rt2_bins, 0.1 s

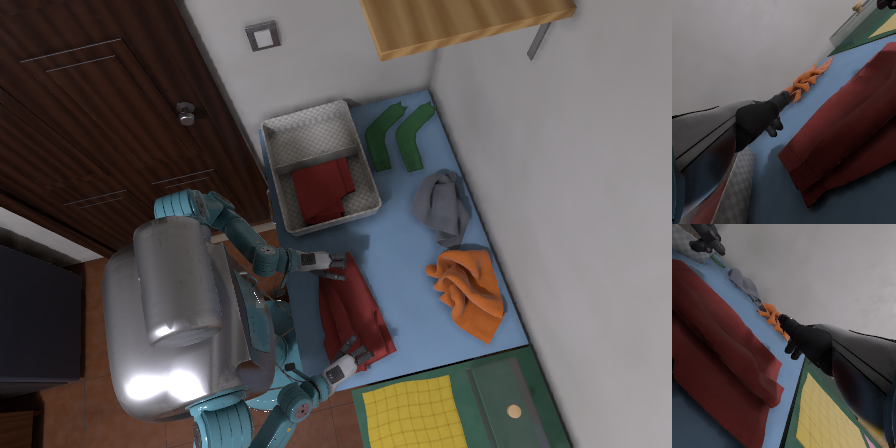R 345 -187 851, 40 8 -91, 89 19 41, 0, tips 64 96 80, 23 83 106, 5 88 113. L 367 89 855, 37 -5 -93, -92 14 -38, 0, tips 64 -95 80, 23 -80 105, 5 -84 111. Base. Camera 358 -256 2044, 5 37 -93, 95 -32 -7

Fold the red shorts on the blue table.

0 128 128 128 128 128 128 255 128 128 128 128 128 128 128 128 128 128 128 128 128 128 128 255 128 128 128 128 128 128 128 128 128 128 128 128
